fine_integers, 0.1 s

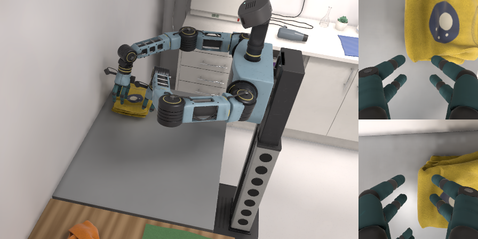R 601 30 112, 10 17 -98, 1 -98 -17, 41, tips 19 -28 131, 19 29 131, -19 28 131, -19 -28 131. L 464 28 108, 24 -27 -93, 0 -96 28, 40, tips 18 28 131, 19 -28 131, -19 -28 131, -19 28 131. Base. Camera 184 1342 1152, 8 -76 -64, -98 -18 10
60141,2998,11175,-29636,45,-1483,4061,1868,-2822,13098,1857,2860,13126,-1857,2762,13129,-1857,-2799,13130,46398,2764,10823,28423,547,3493,3962,1834,2780,13136,1857,-2802,13127,-1857,-2802,13102,-1857,2807,13115,0,0,0

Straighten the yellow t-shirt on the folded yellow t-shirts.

60111,2845,11297,-29636,35,-1470,5296,1868,-4022,13098,1857,3960,13126,-1857,3962,13129,-1857,-3999,13130,46326,2577,10967,28373,654,3661,5221,1834,3980,13136,1857,-3902,13127,-1857,-3902,13102,-1857,3907,13115,-6,-1,0
